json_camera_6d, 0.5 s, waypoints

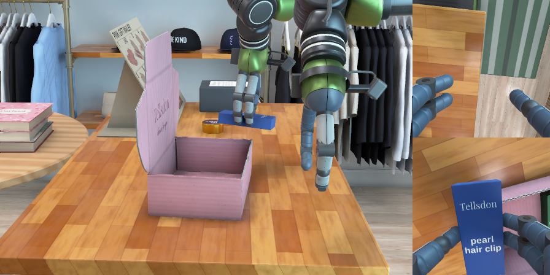R 84 -45 1271, -9 98 18, -28 15 -95, 41, tips 0 -29 145, 12 29 146, -12 29 146. L 156 44 867, -1 96 27, -5 27 -96, 64, tips 0 41 145, 12 -40 147, -12 -40 146. Base. Camera 422, 0 -96 -27
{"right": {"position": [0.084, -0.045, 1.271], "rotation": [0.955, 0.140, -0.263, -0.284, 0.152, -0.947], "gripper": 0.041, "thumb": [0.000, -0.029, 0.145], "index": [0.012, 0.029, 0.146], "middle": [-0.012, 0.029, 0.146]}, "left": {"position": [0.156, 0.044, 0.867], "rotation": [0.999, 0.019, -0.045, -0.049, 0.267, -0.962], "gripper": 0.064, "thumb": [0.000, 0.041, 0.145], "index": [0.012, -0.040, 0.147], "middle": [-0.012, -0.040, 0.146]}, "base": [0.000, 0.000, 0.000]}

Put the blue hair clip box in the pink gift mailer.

{"right": {"position": [0.005, -0.011, 1.199], "rotation": [0.992, 0.041, -0.116, -0.122, 0.255, -0.959], "gripper": 0.026, "thumb": [0.000, -0.020, 0.143], "index": [0.012, 0.021, 0.145], "middle": [-0.012, 0.021, 0.145]}, "left": {"position": [0.156, 0.044, 0.866], "rotation": [0.999, 0.020, -0.045, -0.049, 0.267, -0.962], "gripper": 0.064, "thumb": [0.000, 0.041, 0.145], "index": [0.012, -0.040, 0.147], "middle": [-0.012, -0.040, 0.146]}, "base": [0.000, 0.000, 0.000]}
